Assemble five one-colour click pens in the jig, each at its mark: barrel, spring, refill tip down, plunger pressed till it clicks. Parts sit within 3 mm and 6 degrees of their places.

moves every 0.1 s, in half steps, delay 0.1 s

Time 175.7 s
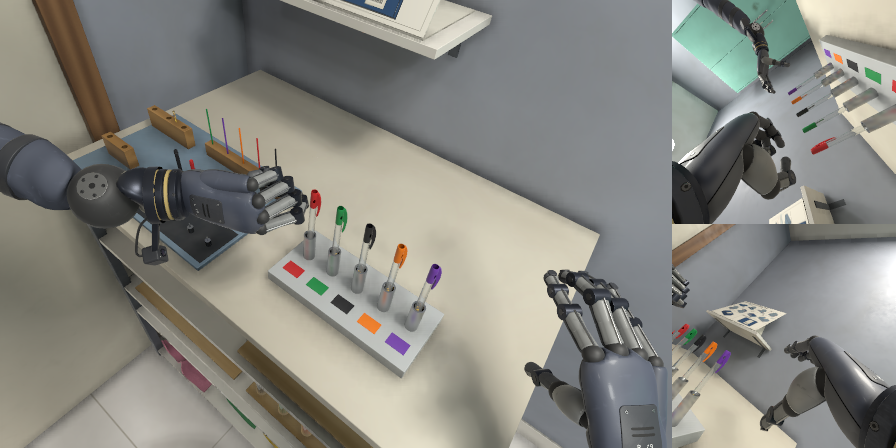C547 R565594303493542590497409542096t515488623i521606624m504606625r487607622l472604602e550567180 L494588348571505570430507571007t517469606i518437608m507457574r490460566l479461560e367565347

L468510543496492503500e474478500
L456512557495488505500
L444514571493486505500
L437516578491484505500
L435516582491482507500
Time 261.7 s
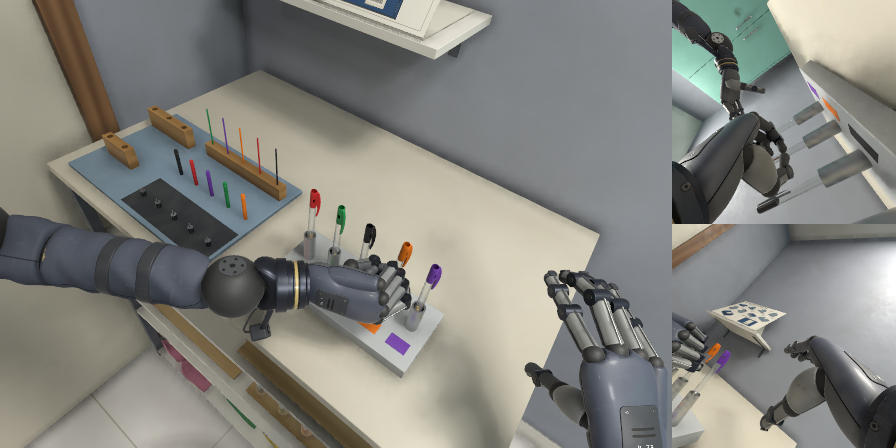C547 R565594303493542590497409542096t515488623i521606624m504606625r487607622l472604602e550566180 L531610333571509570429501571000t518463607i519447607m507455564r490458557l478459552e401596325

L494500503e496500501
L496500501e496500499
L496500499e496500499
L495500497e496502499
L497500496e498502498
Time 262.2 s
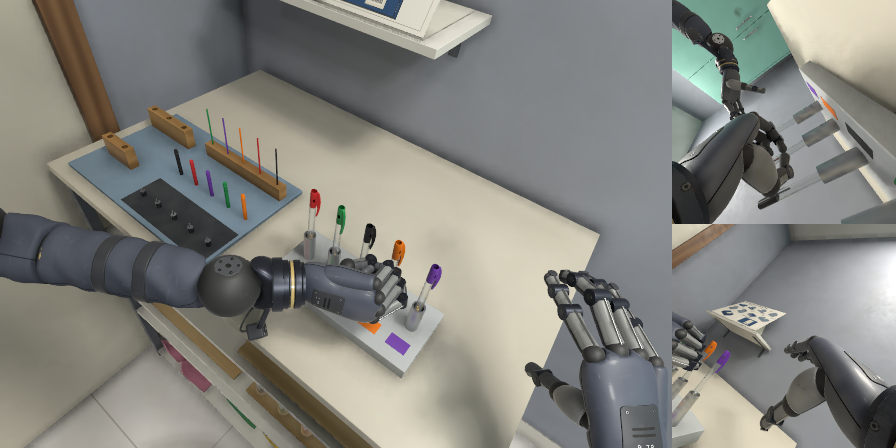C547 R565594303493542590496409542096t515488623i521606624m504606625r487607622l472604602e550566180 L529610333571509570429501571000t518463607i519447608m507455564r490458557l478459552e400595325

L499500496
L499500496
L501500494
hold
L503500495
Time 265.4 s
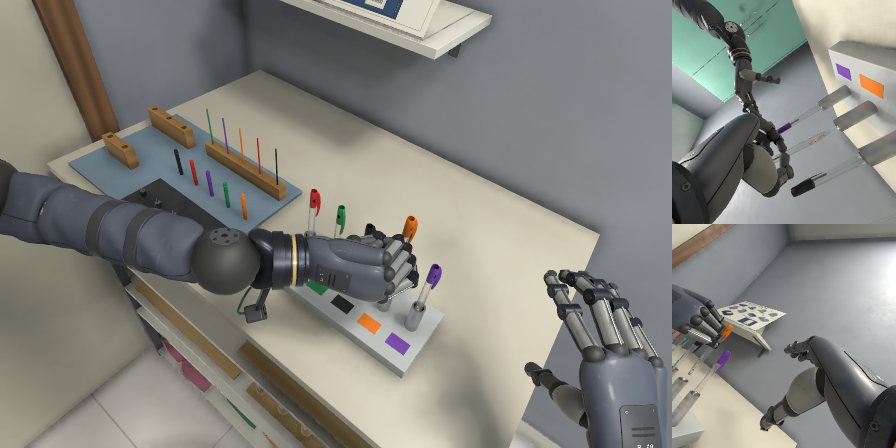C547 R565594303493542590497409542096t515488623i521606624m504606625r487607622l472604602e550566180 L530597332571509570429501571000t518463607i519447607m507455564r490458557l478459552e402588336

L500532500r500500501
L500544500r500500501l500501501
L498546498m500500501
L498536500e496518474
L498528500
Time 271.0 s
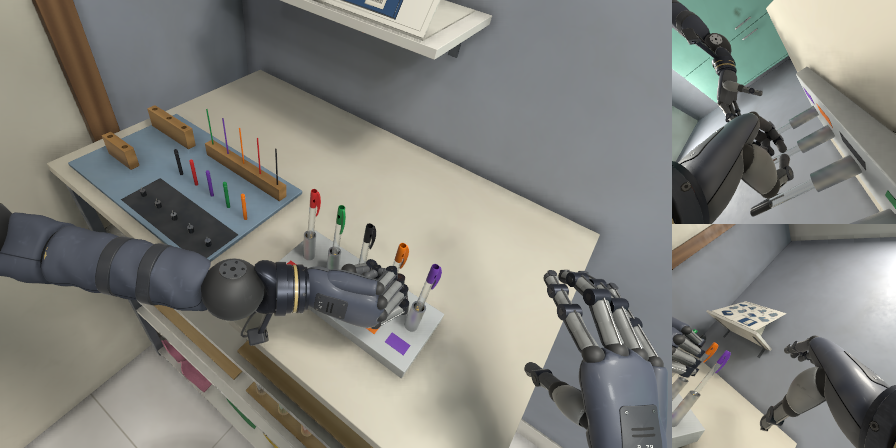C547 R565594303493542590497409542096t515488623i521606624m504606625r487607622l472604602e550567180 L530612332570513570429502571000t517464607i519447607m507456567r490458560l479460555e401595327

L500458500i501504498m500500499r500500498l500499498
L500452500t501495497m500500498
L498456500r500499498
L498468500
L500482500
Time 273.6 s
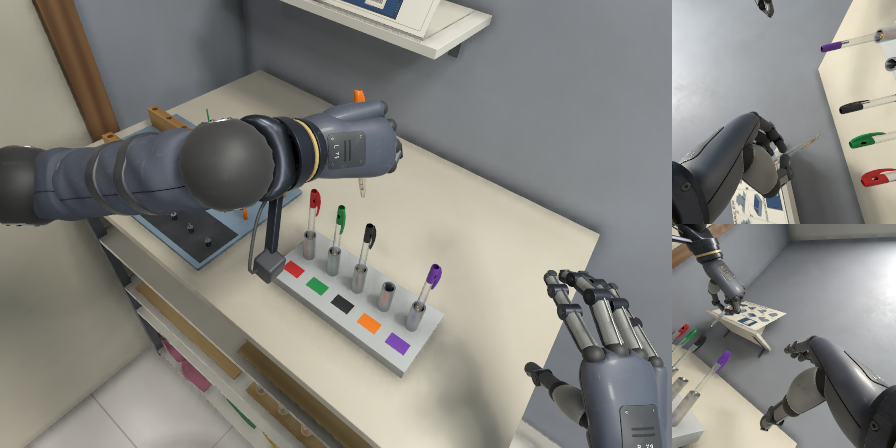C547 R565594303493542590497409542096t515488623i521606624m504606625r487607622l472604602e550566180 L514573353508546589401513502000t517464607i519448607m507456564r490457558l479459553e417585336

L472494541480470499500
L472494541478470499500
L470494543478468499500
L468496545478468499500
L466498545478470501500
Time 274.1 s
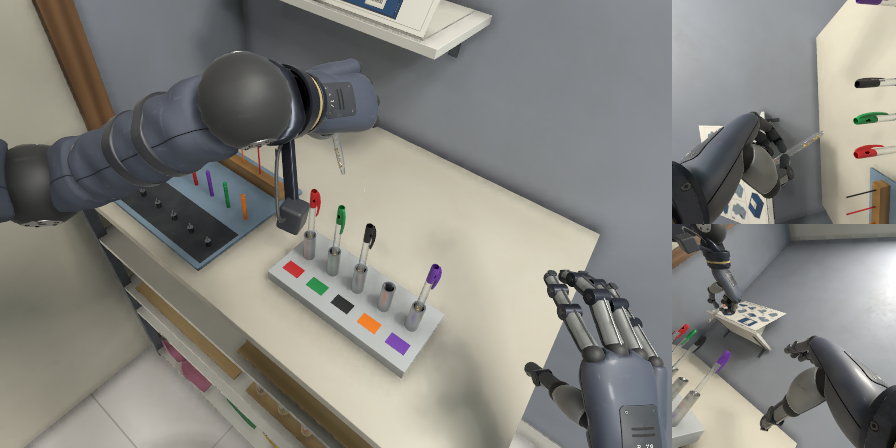C547 R565594303493542590497409542096t515488623i521606624m504606625r487607622l472604602e550566180 L504573365482565574406511468000t517464607i519448607m507456564r490457558l479459553e423583336

L467500547478470501500
L465502548480470499500
L465502548479468497500
L463504548483470494500
L465506548488470490500
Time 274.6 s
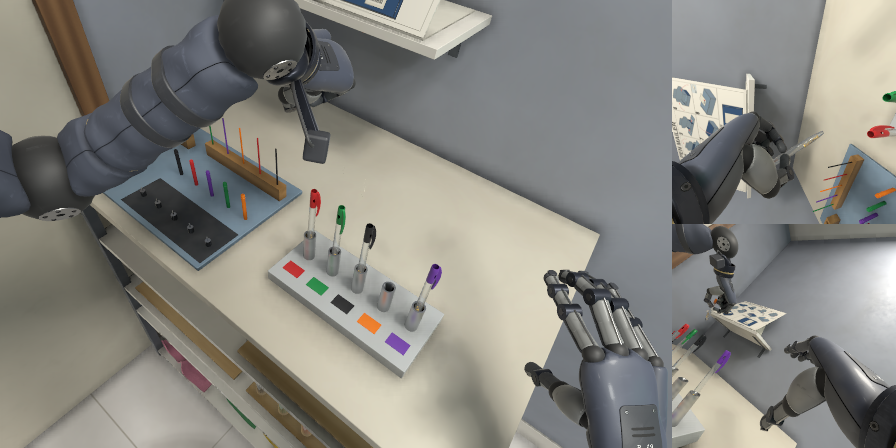C547 R565594303493542590497409542096t515488623i521606624m504606625r487607622l472604602e550566180 L495574376466577554417503444000t517464607i519448607m507456564r490457558l479459553e426581337

L462508546494470485500
L462508546497470480500
L460510546497470480500
L458512547497470480500
L459514549497470480500
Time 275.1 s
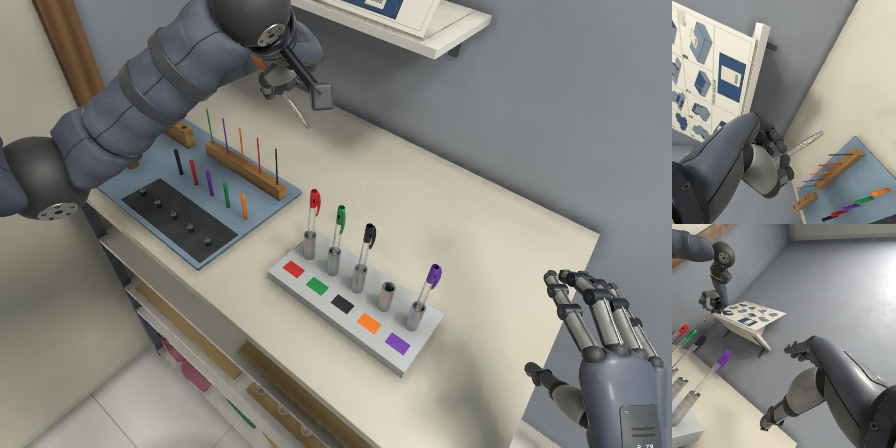C547 R565594303493542590496409542096t515488623i521606624m504606625r487607622l472604602e550566180 L485576388465586538437509423000t517464607i519448607m507456564r490457558l479459553e423582337

L459516551497470482500
L457516551497472482500i500502499e479504505
L457516549499472480500
L457518549497470480500
L457516549497470480500
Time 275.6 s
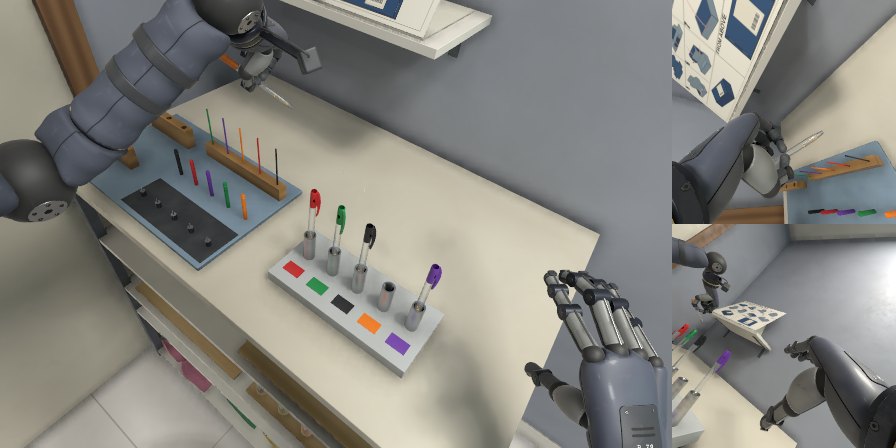C547 R565594303493542590497409542096t515488623i521606624m504606625r487607622l472604602e550567180 L474581401473592527462515409000t518464607i519447608m507456564r490457558l479459553e417584337

L457516549497470482500
L457516549497472482500
L459516549497472480500
L457516549497470480500
L457516549497470482500
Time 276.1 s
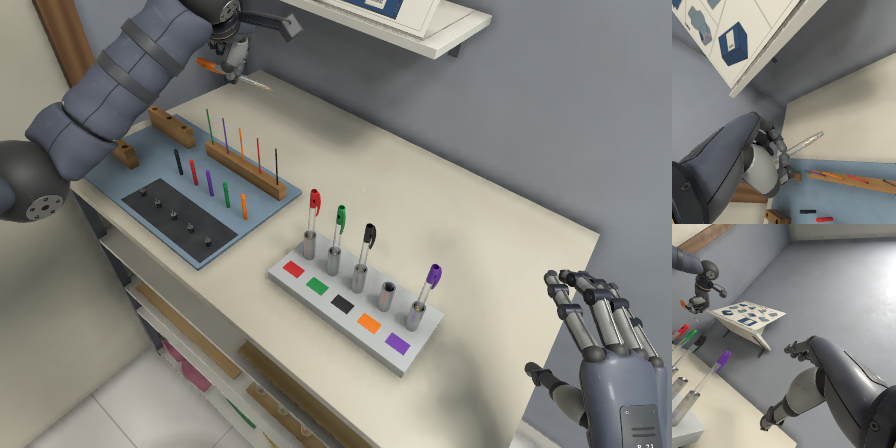C547 R565594303493542590497409542096t515488623i521606624m504606625r487607622l472604602e550566180 L463585414484597517491516402000t518463606i519446609m507456564r490457558l479459553e415584338

L458516547499472482500
L458516547499472482500
L456518547497472482500t500496498i501505497
L456516547497472480500
L458516547497470480500
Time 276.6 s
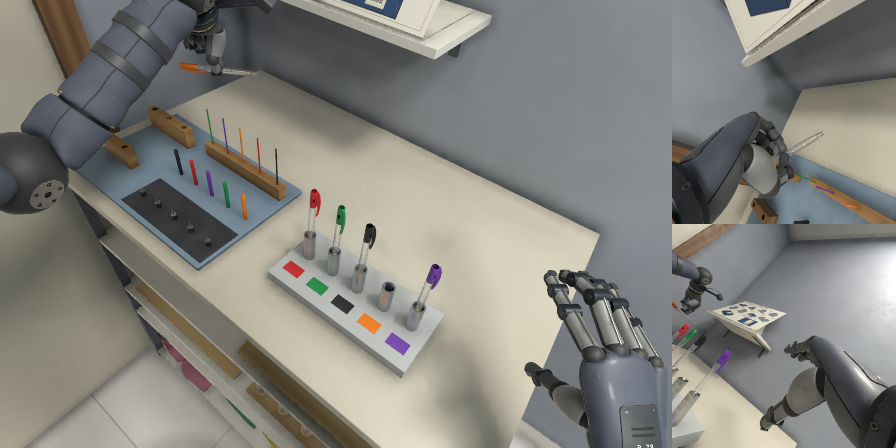C547 R565594303493542590497409542096t515488623i521606624m504606625r487607622l472604602e550567180 L452590427497599512520512403000t518463606i519446609m507456564r490457558l479459553e415582340

L462516542497470482500
L465516537497472482500
L470516531497472482500
L476520526498474484500
L476544526498482488500
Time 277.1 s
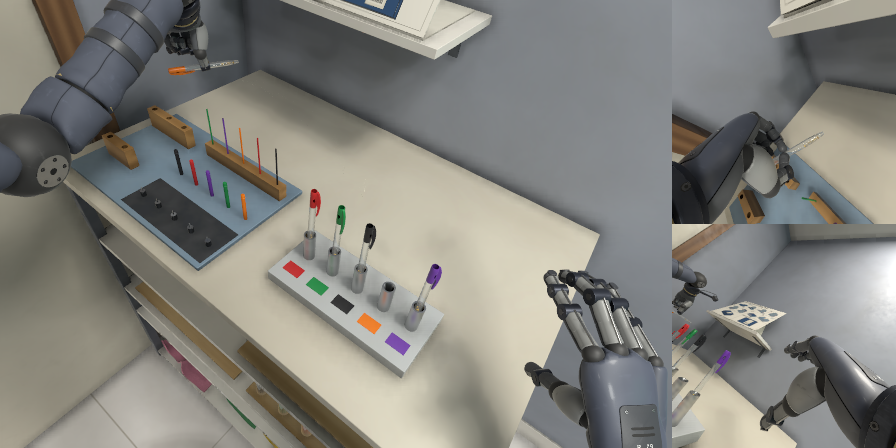C547 R565594303493542590497409542096t515488623i521606624m504606625r487607622l472604602e550567180 L443594437512599510547503412000t518463606i519446609m507456564r490457558l479459553e415578343

L472568530501490494500
L479584523
L491584509500500500500
L498566500t500497499
L500544498
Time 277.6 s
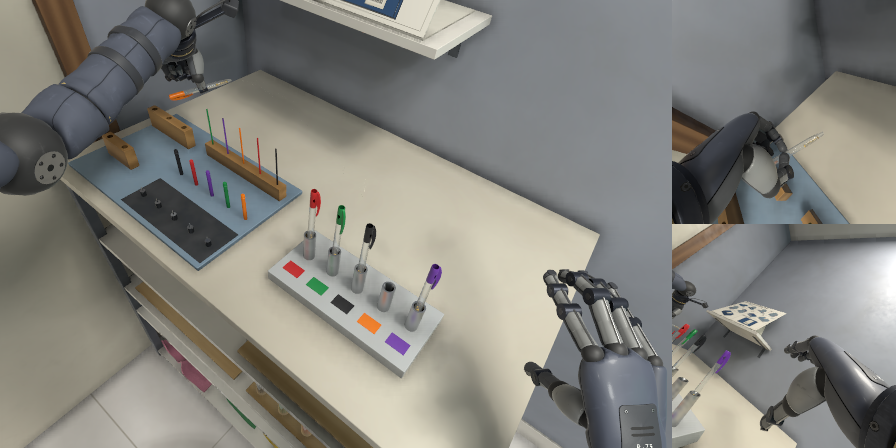C547 R565594303493542590496409542096t515488623i521606624m504606625r487607622l472604602e550567180 L438612443517598510555499416000t518463606i519446609m507456564r490457558l479459553e414579343

L502520498
hold
hold
hold
L498504500505500493500
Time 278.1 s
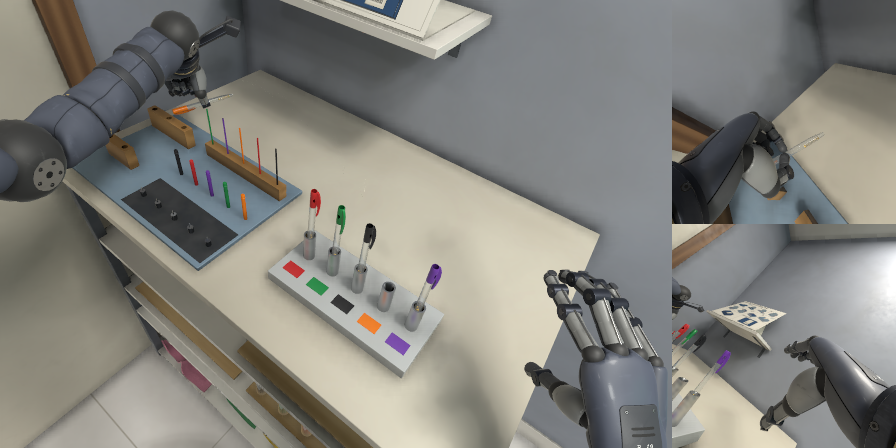C547 R565594303493542590496409542096t515488623i521606624m504606625r487607622l472604602e550567180 L438618443517598510555500416000t518463606i519446608m507456564r490457558l479459553e414580342

L498508500510498488500
L496510499512498484500e477524481
L496508499513500480500t500496499i501506496
L492502497520500471500
L489490494526500460500
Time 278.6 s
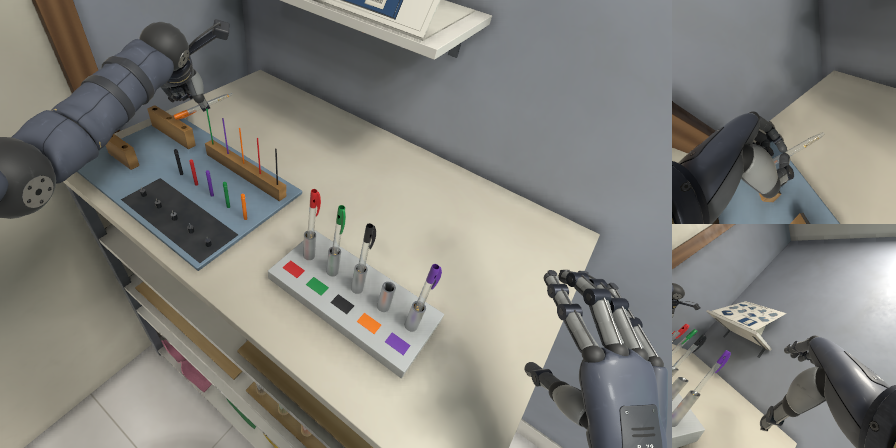C547 R565594303493542590497409542096t515488623i521606624m504606625r487607622l472604602e550567180 L438620443527594518555500417000t518464607i519447608m507456564r490457558l479459553e410585338

L484478486537500446500
L477472483545500435500i501503499
L471474480548500430500
L467478479548500430500
L467486479545500433500
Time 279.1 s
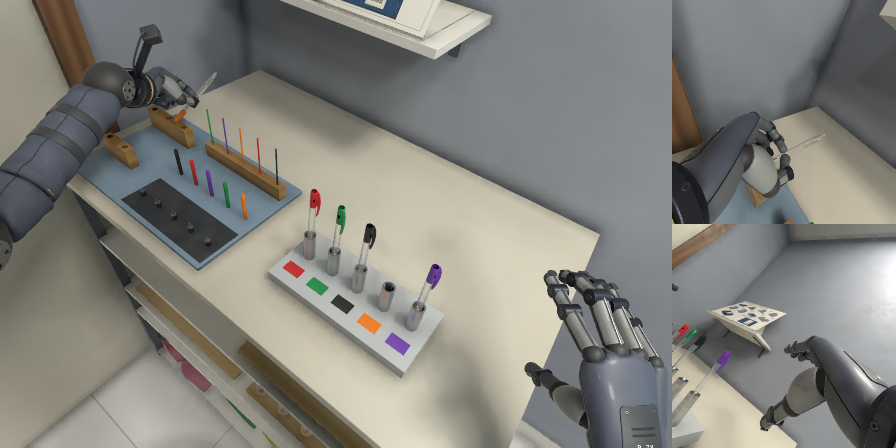C547 R565594303493542590496409542096t515488623i521606624m504606625r487607622l472604602e550567180 L435613441567558545555501417000t517464608i520448607m507456564r490457558l479459553e398598321

L467492479543500437500t501494496
L469500480538500444500
L469506482531498453500e416468522
L478506489520500471500e460480518
Le489492510
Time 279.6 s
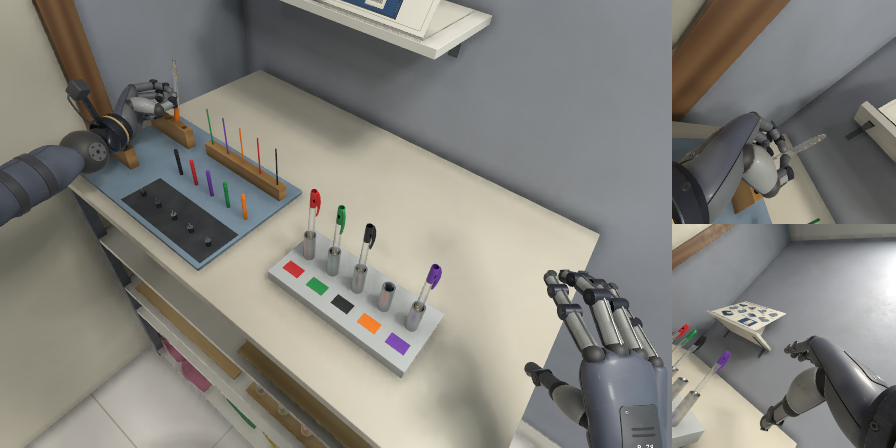C547 R565594303493542590496409542096t515488623i521606624m504606625r487607622l472604602e550566180 L427609436583498556556501417000t517464608i520448607m507456564r490457558l479459553e375596317

L502500500502500498500
hold
hold
hold
hold
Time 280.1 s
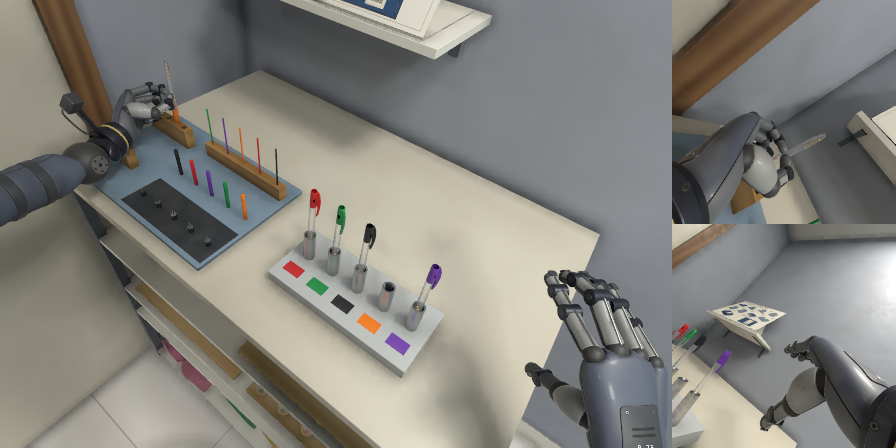C547 R565594303493542590496409542096t515488623i521606624m504606625r487607622l472604602e550566180 L426609436582491556556501417000t517464608i520448607m507456564r490457558l479459553e374595318

hold
hold
hold
L502486500498500500500i500502499
L504470501496500501500
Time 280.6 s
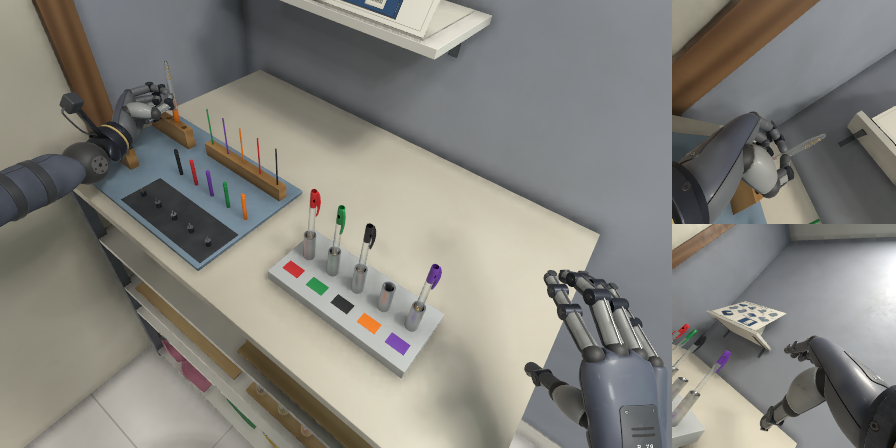C547 R565594303493542590497409542096t515488623i521606624m504606625r487607622l472604602e550566180 L426609436582491556556501417000t517464608i520448607m507456564r490457558l479459553e374595318

L508452503494500503500
L511440504493500505500
L513436506492500503500
L511438506492500503500
L507448505494500503500
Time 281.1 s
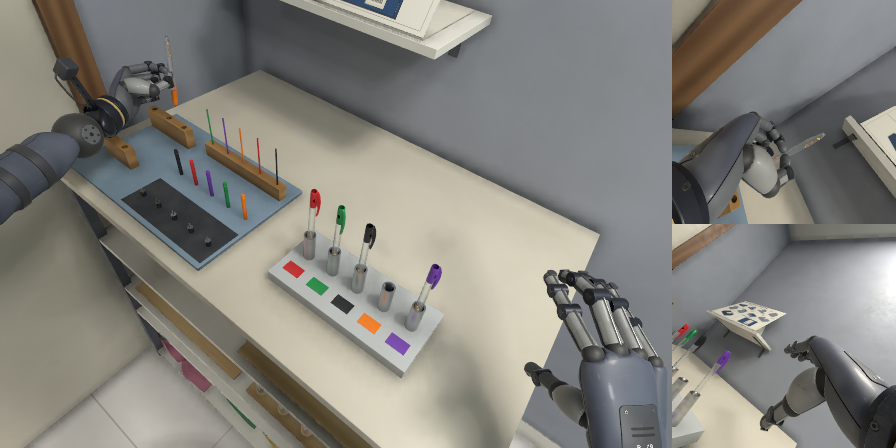C547 R565594303493542590496409542096t515488623i521606624m504606625r487607622l472604602e550566180 L428596437583496556556498417000t517464608i520448607m507456564r490457558l479459553e380599314

L505462503496500503500
L502480502
hold
hold
L495594493
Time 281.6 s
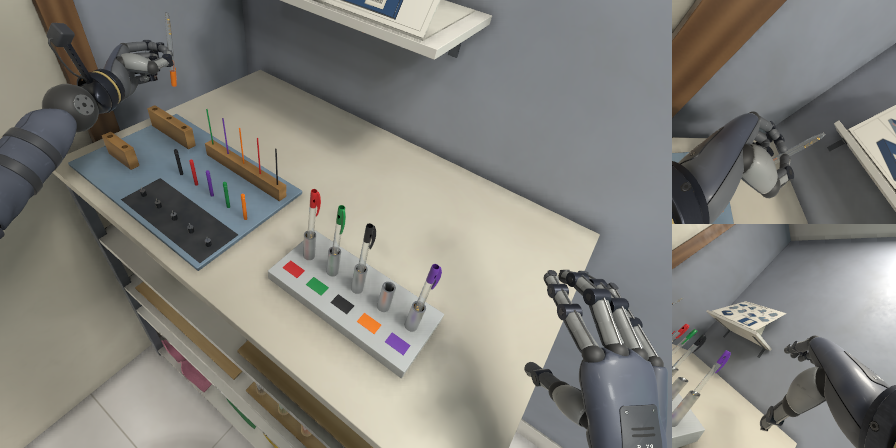C547 R565594303493542590497409542096t515488623i521606624m504606625r487607622l472604602e550566180 L430588437583500556556496417000t517464608i520448607m507456564r490457558l479459553e388601313

L484678486i500502500
L476640487498498500500
L482532499
L502490498
hold
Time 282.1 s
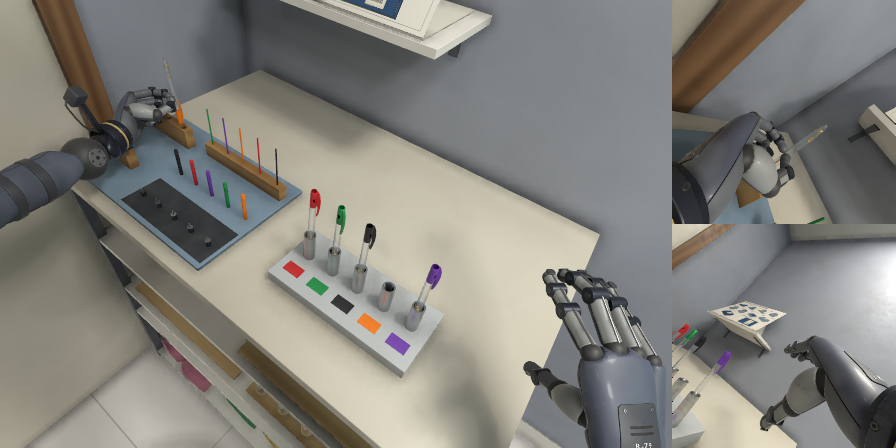C547 R564593303493542590496409542096t515488623i521606624m504606625r487607622l472604602e550566180 L427611436582499557557496418000t518464607i519447608m507456564r490457558l479459553e375597315

hold
L498500502
hold
hold
hold
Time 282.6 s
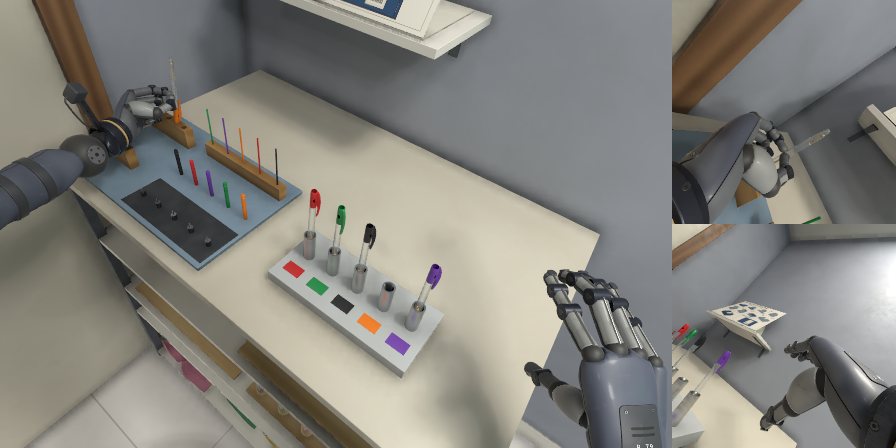C547 R565594303493542590496409542096t515488623i521606624m504606625r487607622l472604602e550566180 L427610436582500557556496418000t518463606i519446609m507456564r490457558l479459553e376597315

hold
hold
L502500500
hold
Li501505497
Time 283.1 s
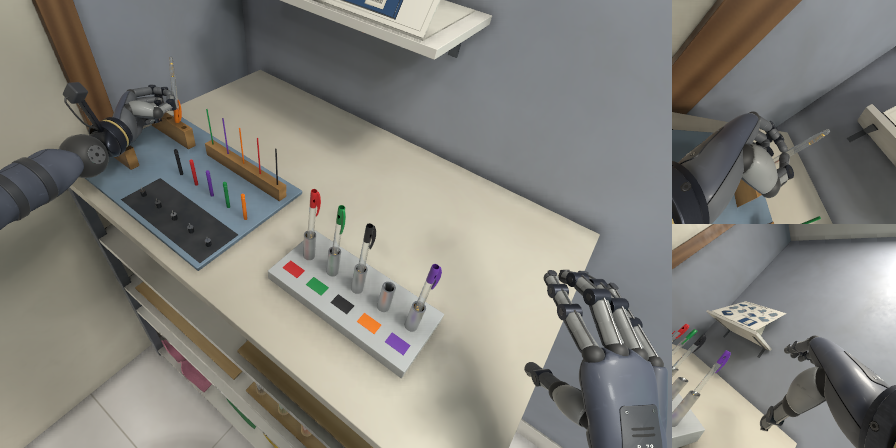C547 R565594303493542590496409542096t515488623i521606624m504606625r487607622l472604602e550566180 L427610436583500556556496418000t518463606i519446609m507456564r490457558l479459553e376598315

hold
hold
L502496502497500505500
L505494503496502511500
L507490505493502519500
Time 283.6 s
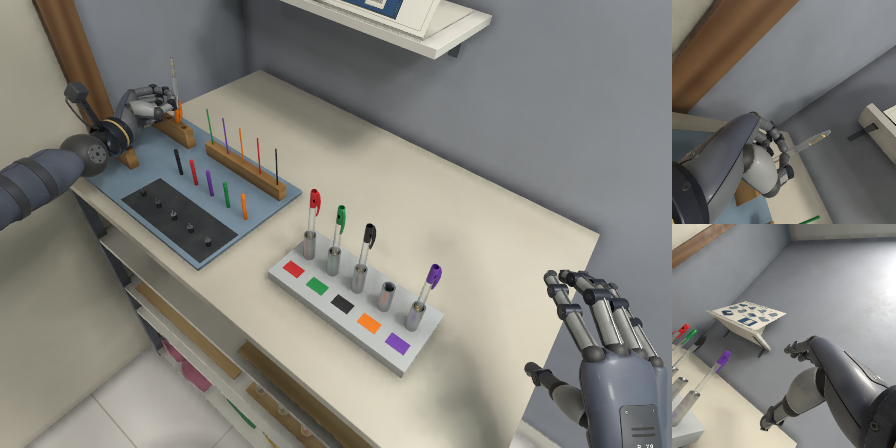C547 R565594303493542590496409542096t515488623i521606624m504606625r487607622l472604602e550566180 L428610436583501556556496418000t518463606i519446609m507456564r490457558l479459553e377598314

L509488509490502526500
L514484510486502530500e564514497
L516484512483502533500e561508505
L514486510481500535500t501496499i501505496e554502512
L509488509481500535500e545496520
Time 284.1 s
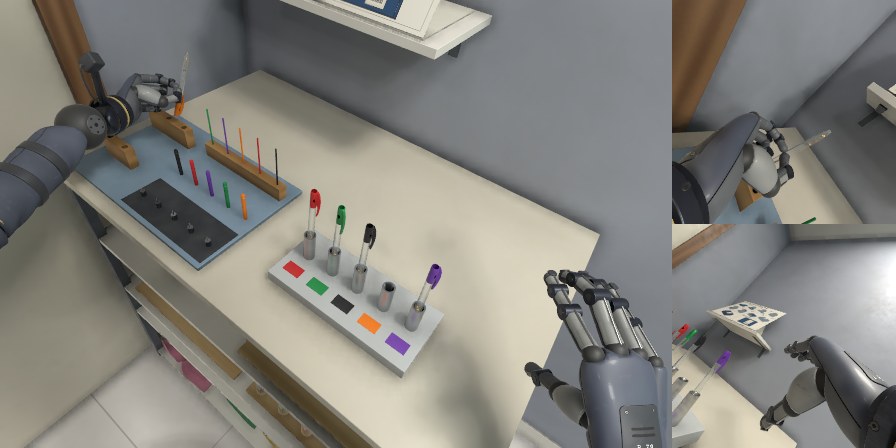C547 R565594303493542590497409542096t515488623i521606624m504606625r487607622l472604602e550567180 L431607438580527553555500416000t518463606i519446609m507456564r490457558l479459553e390601314

L509490509479500533500
L509492507478500531500
L509492507478500531500
L509492507478500531500
L511492506478500531500
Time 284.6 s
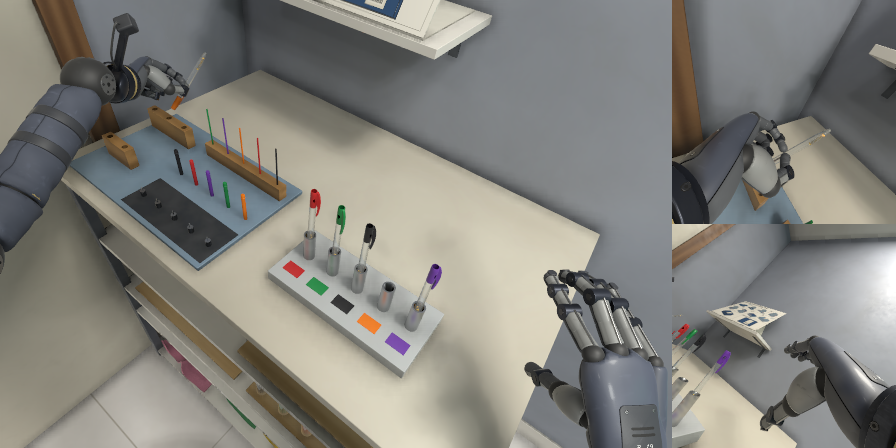C547 R565594303493542590496409542096t515488623i521606624m504606625r487607622l472604602e550567180 L433606440565562544555502416000t518464607i520447608m507456564r490457558l479459553e400597322

L511494506476500532500
L509492507477500534500
L509494507479500533500
L507494507478500531500
L507496505478502531500
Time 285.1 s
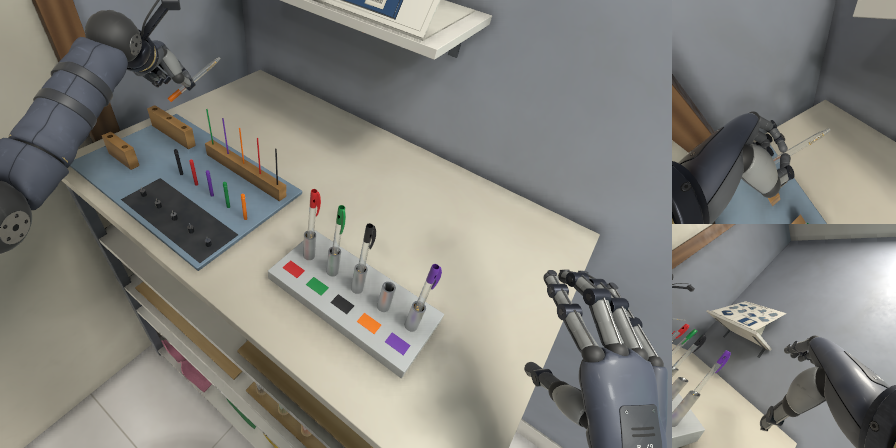C547 R565594303493542590496409542096t515488623i521606624m504606625r487607622l472604602e550567180 L434605441545584530555501416000t518464607i520447607m507456564r490457558l479459553e405591331

L502496502481504533500
L498498498483508533500
L489498494487512532500
L482502488487514532500
L478502487487514532500
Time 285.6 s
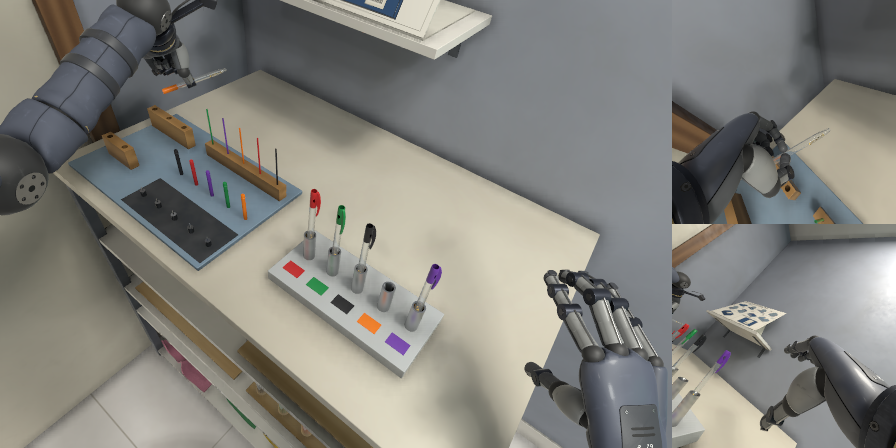C547 R565594303493542590497409542096t515488623i521606624m504606625r487607622l472604602e550567180 L433605440519597514549503413000t518464607i520447607m507456564r490457558l479459553e407584340

L478502487489516532500
L478504485489516534500
L478506485487514534500
L478504487487514532500
L480504487487516532500t501494497i500503499
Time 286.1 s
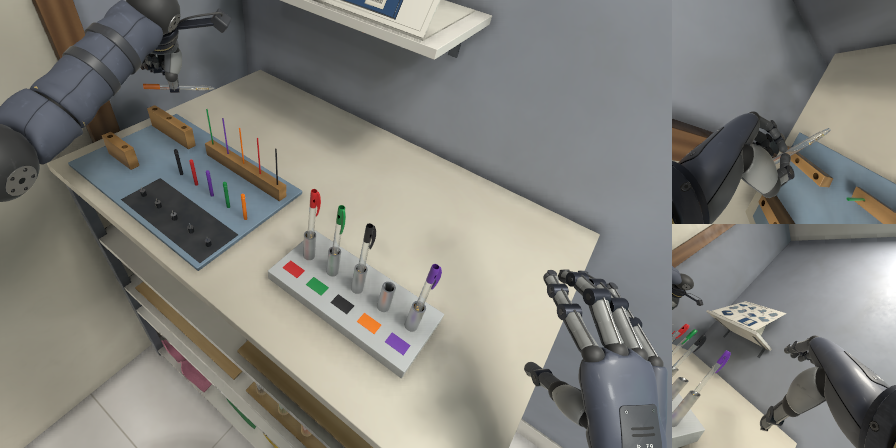C547 R565594303493542590496409542096t515488623i521606624m504606625r487607622l472604602e550567180 L425606436486599501534506406000t518464608i520447607m507456564r490457558l479459553e404581343

L478504485487516532500
L478504485489514532500
L478506485489514532500
L478506485487514532500
L480506485488514530500
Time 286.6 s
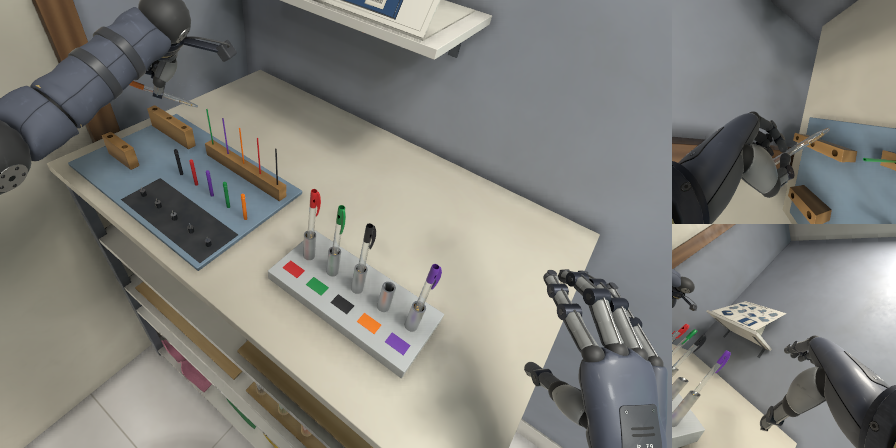C547 R565594303493542590496409542096t515488623i521606624m504606625r487607622l472604602e550567180 L419607432459591494521503402000t518464607i520447608m507456564r490457558l479459553e402580344

L482506487490512526500
L486504490493510519500
L491502495494506513500
L495502497497502507500
hold
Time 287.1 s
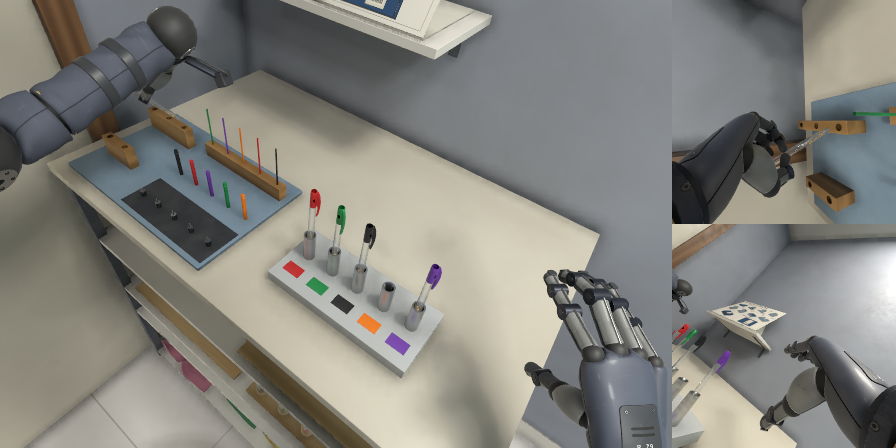C547 R565594303493542590496409542096t515488623i521606624m504606625r487607622l472604602e550567180 L414608429440580492511498401000t518464607i520447608m507456564r490457558l479459553e400581344

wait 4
L498500500
hold
hold
hold
L504504501501500504500t501495497i499503499
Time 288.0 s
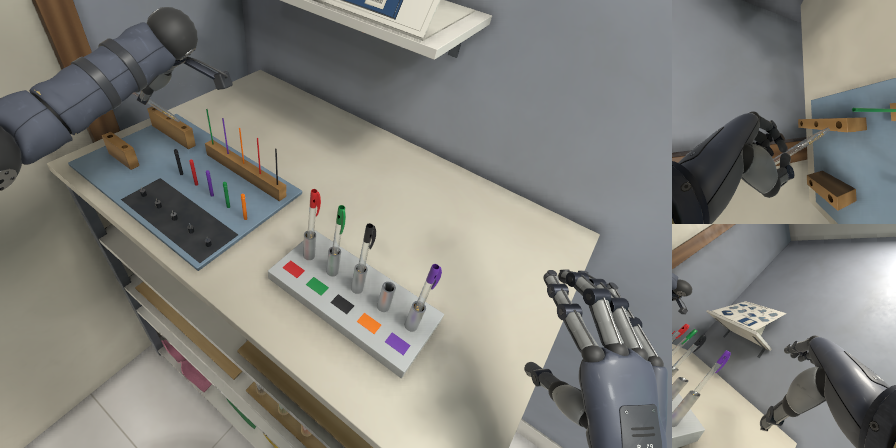C547 R565594303493542590496409542096t515488623i521606624m504606625r487607622l472604602e550567180 L413608429440579492511498401000t518464607i520447608m507456564r490457558l479459553e399581344

L510508501499502508500t501496497m500500501r500501501
L514512500499502508500i500502499m500500502l500500501
L514514500t500497498m499500503r500501502
L514516500498500502500l500501502
L514514502m500500502r500500502
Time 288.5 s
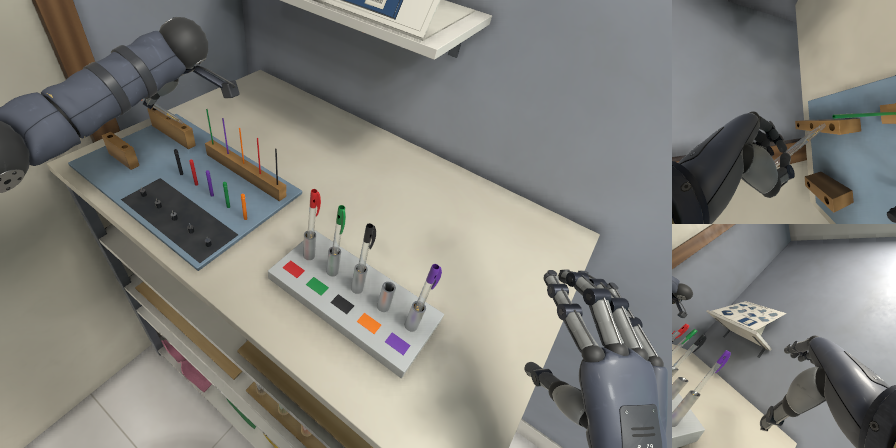C547 R565594303493542590497409542096t515488623i521606624m504606625r487607622l472604602e550567180 L416610429436576492510498401000t519463607i519446609m507456566r490458559l478459553e402580344

L512512502m500500502
L510514503l501500501
L508510501r500500501
Lm500500501
Lt501498499l500500501
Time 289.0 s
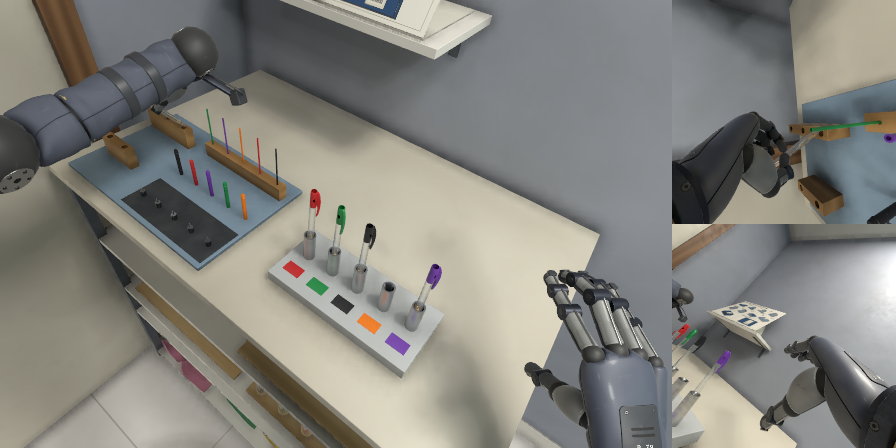C547 R565594303493542590496409542096t515488623i521606624m504606625r487607622l472604602e550567180 L418614429435576491510498401000t518463607i519446609m506456569r490458561l479460555e405580344

hold
L498500500t501497499i501504498
L490490499t501496498i501505497m500500499r500500499l500500499
L482480499502500498500m500500497r499500498l500500498
L486478502504496489500r499500497
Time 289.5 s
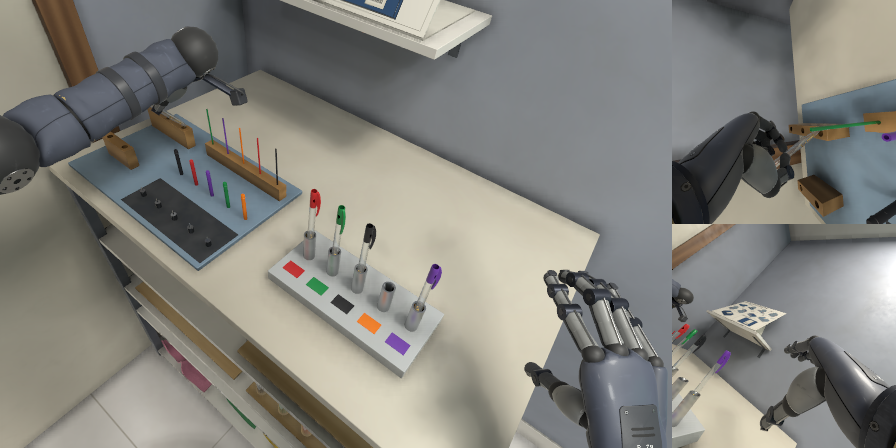C547 R565594303493542590497409542096t515488623i521606624m504606625r487607622l472604602e550567180 L418613429435576492510498401000t518464607i519447609m506456569r490459561l479460556e405580344

L497482507507490481500t500495498m500500497l500499498e491494505
L510488513508486475500r500499498
L518494515512484470500
L525500517511484468500
L522500515512484470500
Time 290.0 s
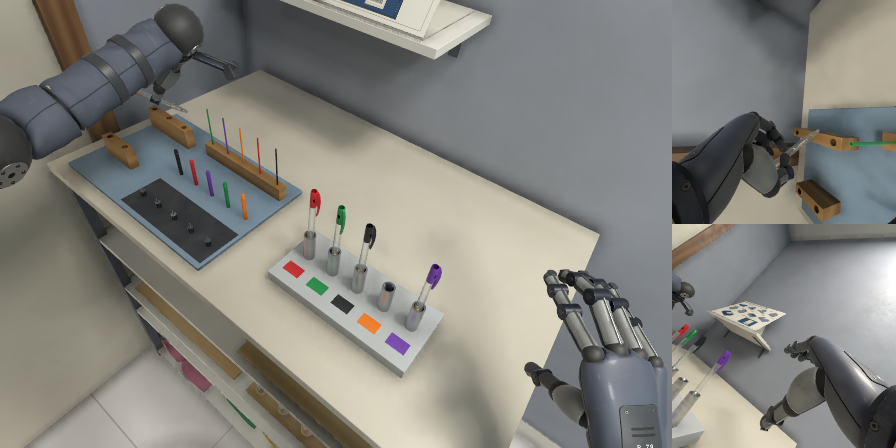C547 R565594303493542590496409542096t515488623i521606624m504606625r487607622l472604602e550566180 L420610432454589492521502402000t518464607i519447609m506456565r490458558l478459553e404579345

L522498515511484468500
L522498515513484468500
L523498517513484468500
L522500515513484468500
L522500515511484468500
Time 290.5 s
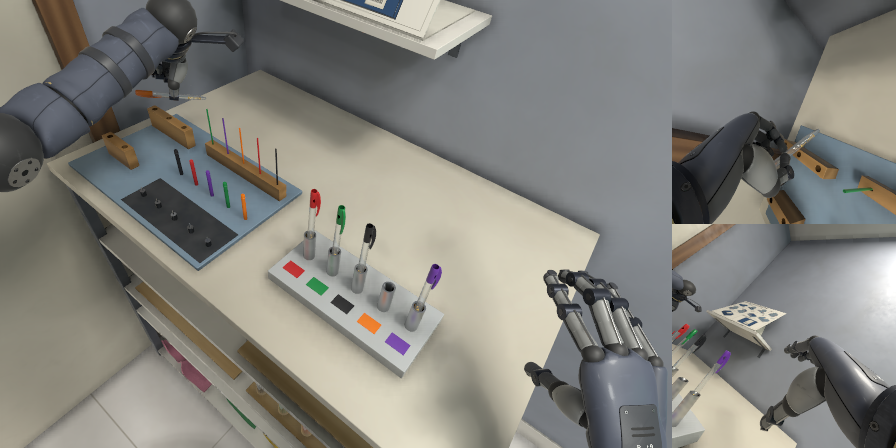C547 R565594303493542590496409542096t515488623i521606624m504606625r487607622l472604602e550566180 L426610436480598497535505406000t518463607i519447609m506456565r490458558l478459553e407579344

L522502513511484468500
L518502513513482468500
L516506510512484470500
L516516510511488476500
L516528510508490483500
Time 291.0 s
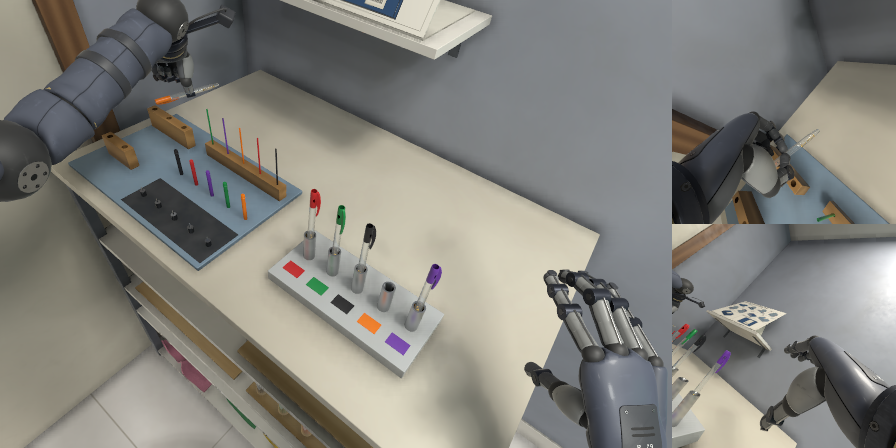C547 R565594303493542590497409542096t515488623i521606624m504606625r487607622l472604602e550566180 L433610440509599507550502413000t518463607i519447609m506456565r490458558l478459553e409581342

L509534507
L505532503501498496500
L502520500
hold
hold
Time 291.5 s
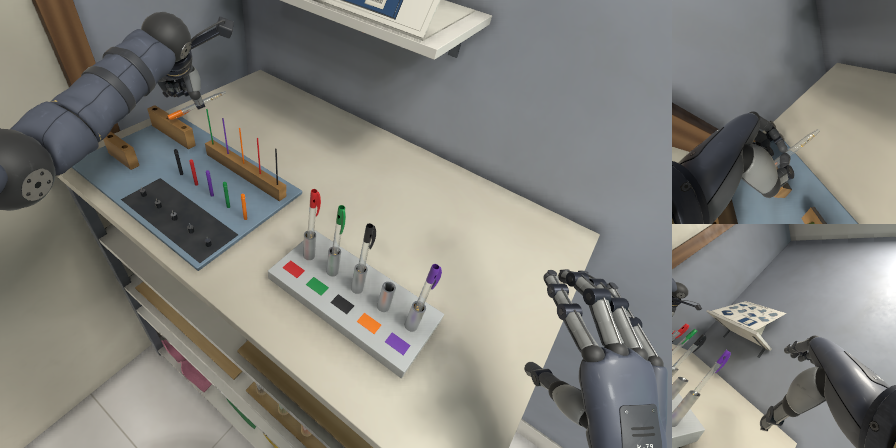C547 R565594303493542590497409542096t515488623i521606624m504606625r487607622l472604602e550566180 L436618442517598511554500416000t518463607i519447609m506456565r490458558l478459553e410582340

L509502509500506502500
L516506516500510502500
L512508510505506495500
L502510502510502484500
L493502495518500471500
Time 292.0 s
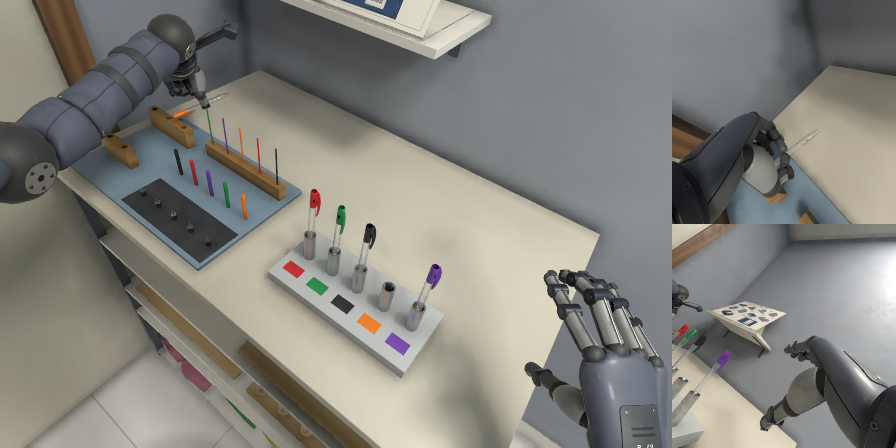C547 R565594303493542590497409542096t515488623i521606624m504606625r487607622l472604602e550566180 L438619444518598512550501414000t518463607i519447609m506456565r490458558l478459553e411581341

L487486492528500459500
L480476487537500446500
L475470483543500435500
L469472478548500430500e437552418
L466478477548500430500
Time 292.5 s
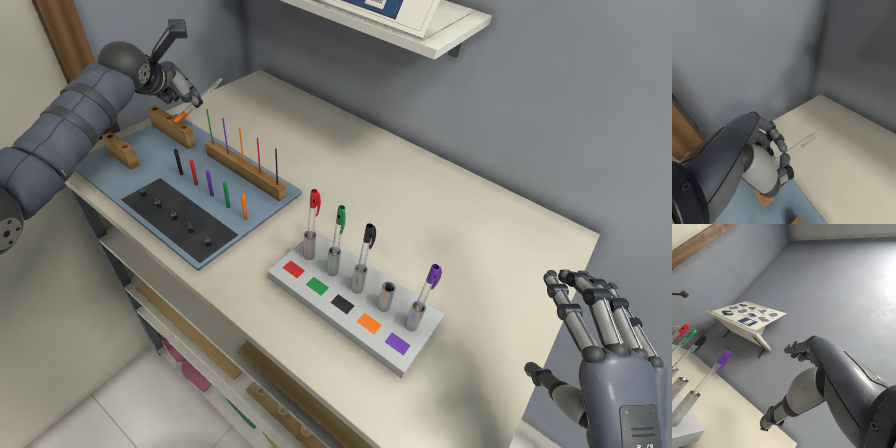C547 R565594303493542590496409542096t515488623i521606624m504606625r487607622l472604602e550566180 L435613442560570539551504414000t518463607i519447609m506456565r490458558l478459553e397597322

L464484475546500431500
L464490477545500435500
L467500481537500446500
L472506486526500458500
L483506492515500476500
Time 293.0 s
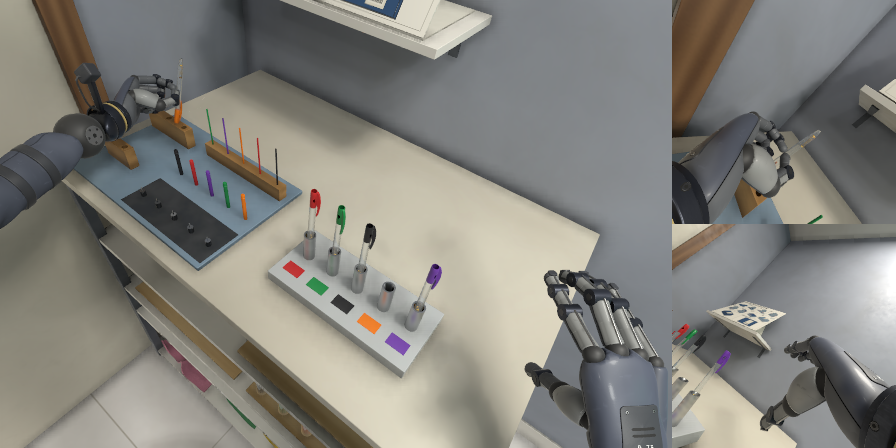C547 R565594303493542590496409542096t515488623i521606624m504606625r487607622l472604602e550566180 L428608437583514554554507416000t518463607i519447609m506456565r490458558l478459553e378598315

L493502497507500491500
L502500498
hold
hold
hold
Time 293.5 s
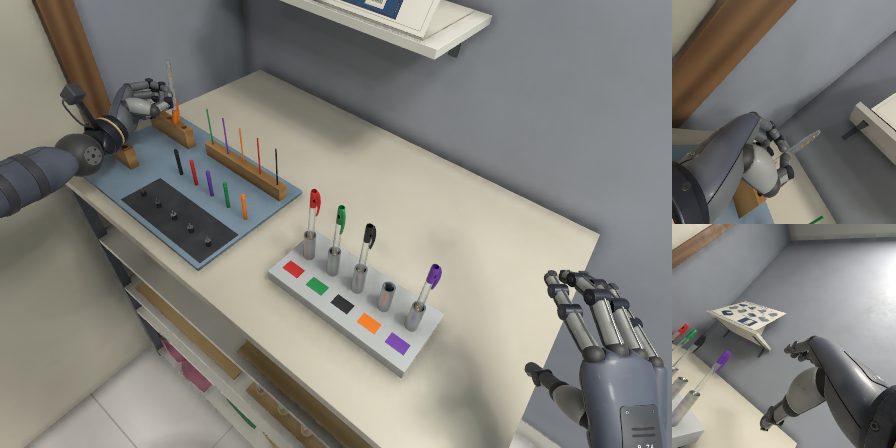C547 R565594303493542590497409542096t515488623i521606624m504606625r487607622l472604602e550566180 L426608435584501555555507417000t518463607i519447609m506456565r490458558l478459553e372595317

L502488502
L505474503
L507458505500500502500
L509448507
L509442507t501496498i501505496m500500499r500500499l501500499
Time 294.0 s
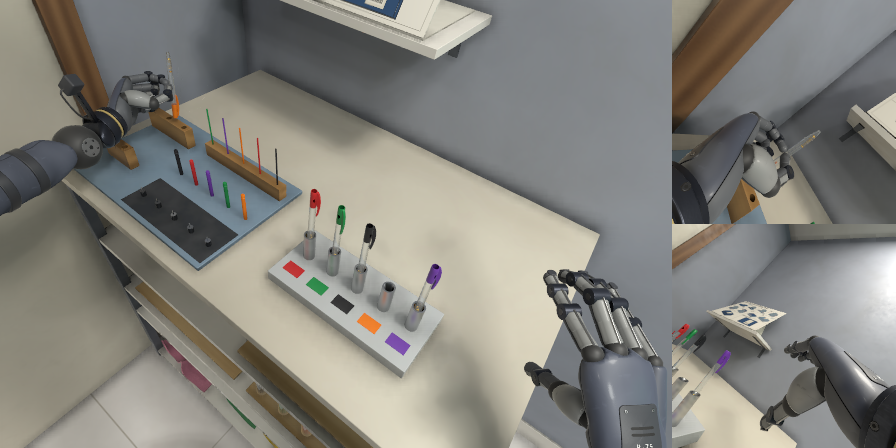C547 R565594303493542590497409542096t515488623i521606624m504606625r487607622l472604602e550566180 L427603436584502555555507417000t518463607i519447609m506456565r490458558l478459553e373596316

L509442507502500502500
L509444507
L509446507
L507454505500500502500
L503468504
